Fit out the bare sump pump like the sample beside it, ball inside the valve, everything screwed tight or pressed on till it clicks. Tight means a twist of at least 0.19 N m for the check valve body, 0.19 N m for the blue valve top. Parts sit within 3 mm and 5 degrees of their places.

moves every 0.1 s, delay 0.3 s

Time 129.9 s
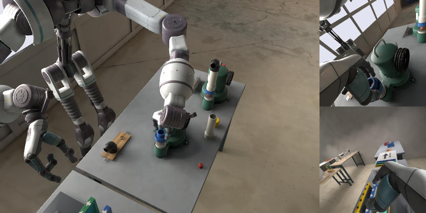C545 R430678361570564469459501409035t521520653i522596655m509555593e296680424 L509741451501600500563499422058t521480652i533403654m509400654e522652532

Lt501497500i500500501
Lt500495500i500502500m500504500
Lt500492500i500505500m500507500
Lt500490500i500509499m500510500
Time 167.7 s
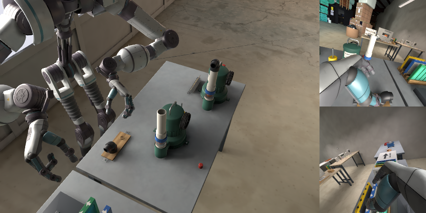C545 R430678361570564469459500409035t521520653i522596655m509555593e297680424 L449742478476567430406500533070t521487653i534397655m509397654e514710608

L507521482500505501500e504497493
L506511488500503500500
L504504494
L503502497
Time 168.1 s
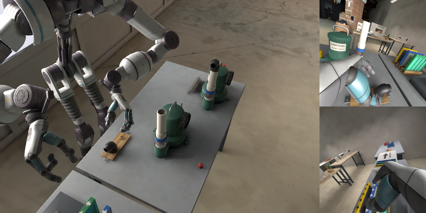C545 R430678361570565469459500409035t521520653i522596655m509555593e297680424 L449754469468566433410499543070t521487653i534397655m509397654e515709605

hold
L501500499
hold
hold
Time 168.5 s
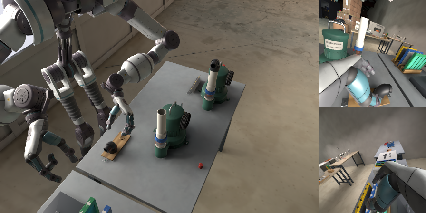C545 R430678361570564469459500409035t521520653i522596655m509555593e296680424 L450755467467566433410500544070t521487653i534397655m509397654e516709604

L498505495499500500500t500496500i500503500m500503500
L495510489t500494500i500505500m500505500
L490518481e490512482
L488523476t500495500m500502500e488514476
L487525475t501483498i499508499m499508498e486515475
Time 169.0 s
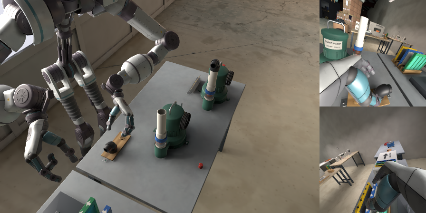C545 R430678361570564469459500409035t521520653i522596655m509555593e296680424 L449757465467566432410500544065t521485653i534400655m509399654e514710602

L489522478500500500500t500501500i500501500m500501500e487514480
L492514485t500503500
L495508492m500497501
L498503497
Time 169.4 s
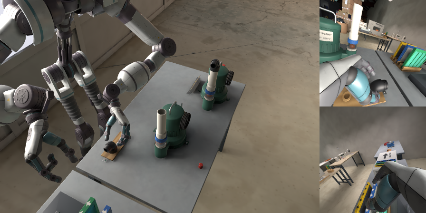C545 R430678361570564469459500409035t521520653i522596655m509555593e297680424 L445766455467566432410500544047t522473652i533406654m509405653e509716593

hold
hold
hold
Lt500496500i500504500m500503500
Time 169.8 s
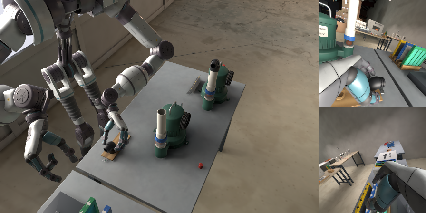C545 R430678361570564469459500409035t521520653i522596655m509555593e297680424 L443769453467566432410500544058t521481653i534403655m509403654e507718591

Lt500492500i500507500m500507500
Lt500489500i500510500m500510500
Lt500489500i500511500m500511500
Lt500490500i500511500m500511500
Lt500502500i500501500m500503500
Lt501485496i499507497m500506497
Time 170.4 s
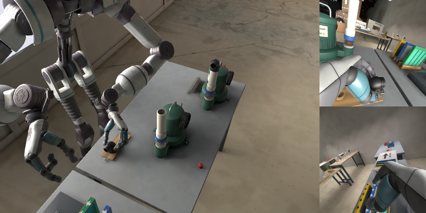C545 R430678361570564469459500409035t521520653i522596655m509555593e296680424 L444769453467566432410500544041t521472653i534411655m509411654e507718591

Lt503467489i498514495m499513494
Lt505455482i497521493m499519491
Lt505457483m499519492
Lt505457483i497524493m499521492
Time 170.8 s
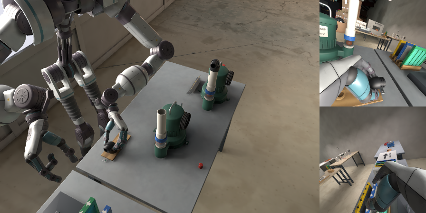C545 R430678361570564469459500409035t521520653i522596655m509555593e296680424 L444769453467566432410500544035t522471653i534415654m509415654e507718591

hold
hold
hold
L500497500
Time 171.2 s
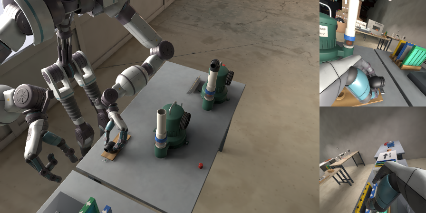C545 R430678361570564469459500409035t521520653i522596655m509555593e296680424 L444769453467566432410500544033t522468653i533415654m509414654e507718591

L500492500
L501484500e507493498
L502476500e510490497
L504466500e512487497
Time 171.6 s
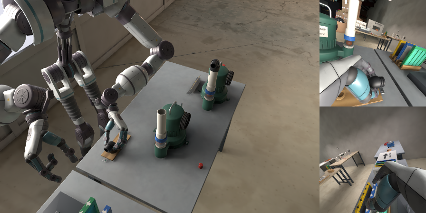C545 R430678361570564469459500409035t521520653i522596655m509555593e296680424 L444767453467566432410500544033t522468653i533415655m509414654e507717591

L505458500500501500500e514485497
L507451499e517481495
L508449499e518479493
L510446499e518477493
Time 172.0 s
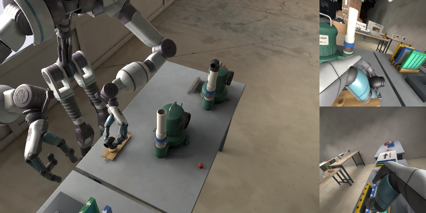C545 R430678361570564469459500409035t521520653i522596655m509555593e296680424 L445755453467566432410500544033t522468653i533415655m509414654e512713590

L512446499e518475493
L514447499e519474493
L515448499e519472494
L517448498e519470495
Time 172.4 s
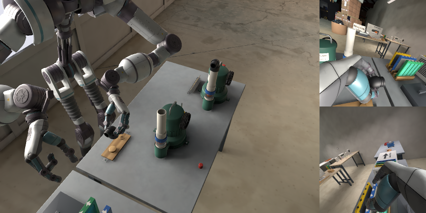C545 R430678361570564469459500409035t521520653i522596655m509555593e296680424 L449733453467566432410500544033t522468653i533415655m509414654e519703587

L520449498500501499500e519468498
L524453499e519467502
L528454499e519466505
L533457498e518465510
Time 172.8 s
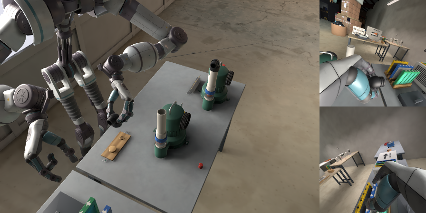C545 R430678361570564469459500409035t521520653i522596655m509555593e296680424 L456712452466566433411500545033t522468653i533415655m509414654e527691585

L537462498e516466515
L542469497e514468521
L546476497e512472525
L550485497e510476528
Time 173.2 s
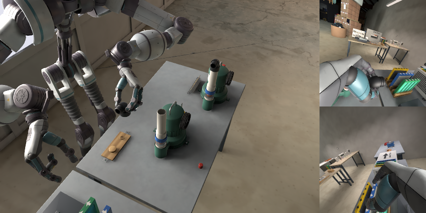C545 R430678361570564469459500409035t521520653i522596655m509555593e296680424 L469695452466566433411501545033t522468653i533415655m509414654e534678589

L552491497e507480528
L551497497499500499500e505485526
L546501497t504458484m499522491e503489521
L536506498
